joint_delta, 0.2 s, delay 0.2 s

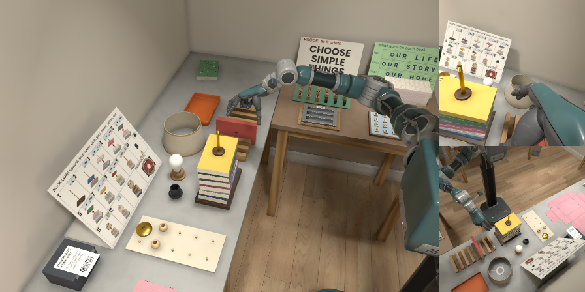R joints 41 70 -30 95 77 -58 29, 591 -350 254, 11 37 -92, 99 -13 7, 96, tips 15 -12 123, 23 106 124, 6 106 126, -10 40 66, -21 39 59. Torso joints 717. Base. Camera 391 620 1054, 21 -69 -69, -96 -28 -1

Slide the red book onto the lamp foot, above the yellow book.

R518484488450391495593473t500520502i500484501m500485500r500500500l500500500
